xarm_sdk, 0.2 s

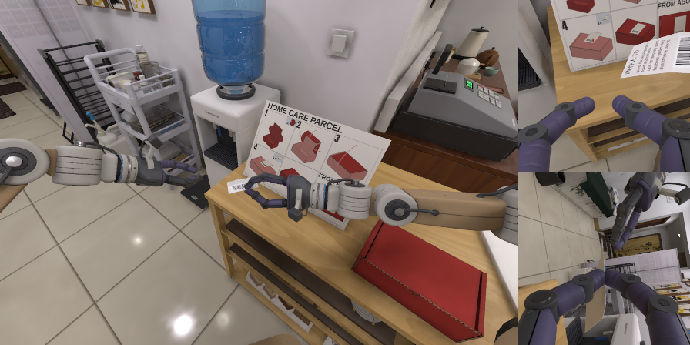R 441 -94 203, 52 84 -16, 31 -2 95, 0, tips 0 -5 145, 0 6 146. L 532 37 204, 31 -77 -56, -93 -38 0, 16, tips 0 16 146, 0 -16 147. Base. Camera 102 -22 582, 70 -20 -68, -27 -96 0
right.set_servo_cartesian([440.7, -93.9, 203.2, 99.3, -15.7, 145.8])
right.set_gripper_position(0)
right.move_thumb(0.0, -5.5, 145.1)
right.move_index(0.0, 5.9, 146.0)
left.set_servo_cartesian([531.9, 36.6, 204.1, 179.8, -55.8, -67.6])
left.set_gripper_position(106)
left.move_thumb(0.0, 16.3, 146.0)
left.move_index(0.0, -16.0, 146.6)
base.move(0.0, 0.0, 0.0)

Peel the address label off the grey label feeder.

right.set_servo_cartesian([441.0, -94.2, 203.0, 99.3, -15.8, 145.8])
right.set_gripper_position(2)
right.move_thumb(0.0, 5.2, 139.3)
right.move_index(0.0, -11.4, 136.8)
left.set_servo_cartesian([532.3, 36.2, 204.0, 179.9, -55.7, -67.6])
left.set_gripper_position(105)
left.move_thumb(0.0, 16.1, 145.9)
left.move_index(0.0, -16.5, 147.2)
base.move(-3.5, -4.6, -6.0)
